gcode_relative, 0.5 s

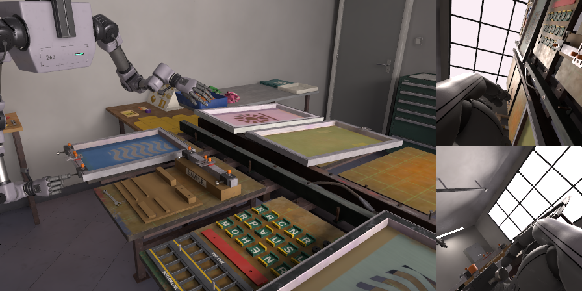R 92 -90 11, 37 93 0, 87 -34 35, 11, tips 15 28 125, 22 64 126, 5 44 74, -11 40 66, -27 38 60. L 427 413 282, 42 53 -74, -90 36 -26, 96, tips 15 12 123, 26 -105 124, 5 -106 125, -16 -106 122, -40 -102 103. Base. Camera 1378 -776 668, -54 76 -36, 81 58 0

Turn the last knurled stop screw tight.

T1 G91 G1 X-1.5 Y1.1 Z1.0 A0.4 B0.7 C-0.2 S1.7
T1 M100 (thumb) -0.1 7.1 0.0
T1 M100 (index) -0.6 -7.0 0.0
